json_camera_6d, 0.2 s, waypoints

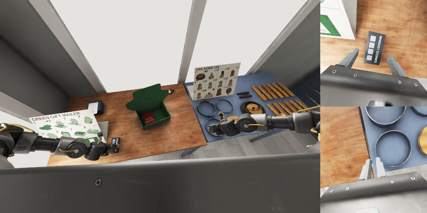R 367 151 780, -2 19 98, 98 -18 5, 16. L -336 276 755, -2 24 97, 100 -4 3, 84. Base. Camera 850, 0 -54 -84
{"right": {"position": [0.367, 0.151, 0.780], "rotation": [-0.183, -0.967, 0.179, 0.983, -0.177, 0.052], "gripper": 0.016}, "left": {"position": [-0.336, 0.276, 0.755], "rotation": [-0.048, -0.970, 0.236, 0.999, -0.043, 0.028], "gripper": 0.084}, "base": [0.000, 0.000, 0.000]}

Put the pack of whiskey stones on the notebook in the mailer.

{"right": {"position": [0.367, 0.150, 0.781], "rotation": [-0.183, -0.966, 0.180, 0.983, -0.176, 0.053], "gripper": 0.016}, "left": {"position": [-0.334, 0.281, 0.783], "rotation": [-0.064, -0.970, 0.236, 0.998, -0.057, 0.038], "gripper": 0.084}, "base": [0.000, 0.000, 0.000]}
